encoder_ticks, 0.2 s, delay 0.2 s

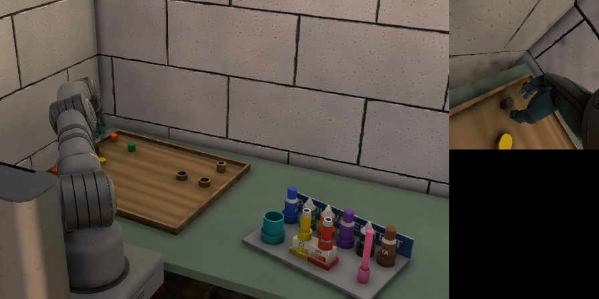R joints -43 69 -19 39 3 40 25, 610 374 924, 0 0 -100, 97 26 -1, 36, tips 13 15 105, 20 63 105, 5 64 105. Torso joints 578. Base. Camera -744 -634 1692, 82 36 -44, 41 -91 2
1559,2829,1836,2488,2079,2502,2331,36,13,15,105,20,63,105,5,64,105,578,0,0,2048

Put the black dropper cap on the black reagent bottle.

1559,2871,1831,2422,2077,2522,2347,36,13,15,105,20,64,105,5,64,105,578,0,0,2048
